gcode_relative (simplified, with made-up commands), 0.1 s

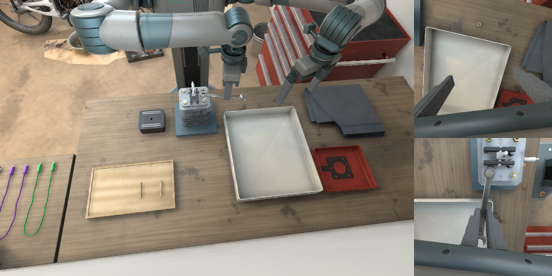R 522 94 219, 1 1 -100, -99 16 0, 13. L 561 331 238, 0 0 -100, -34 94 0, 128. Base. Camera 973 -44 813, -43 7 -90, 12 99 2

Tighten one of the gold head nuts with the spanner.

T1 G91 G1 X0.1 Y0.0 Z-1.3 A0.0 B0.0 C0.0 S0.1
